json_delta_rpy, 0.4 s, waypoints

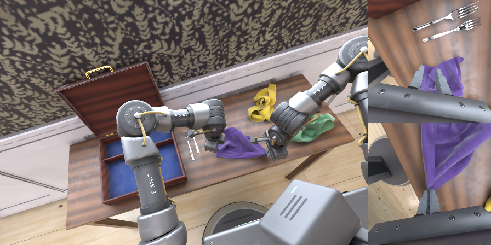R 359 -167 37, 0 0 -100, 99 -11 0, 3. L 453 47 62, 1 0 -100, 86 -52 1, 28. Base. Camera 128 145 883, 51 -1 -86, -26 -95 -15

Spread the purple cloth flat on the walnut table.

{"right": {"grip": 0.05}, "left": {"position": {"x": -10.4, "y": -9.4, "z": 1.0}, "rotation": {"roll": 0.1, "pitch": -0.1, "yaw": 8.6}}}
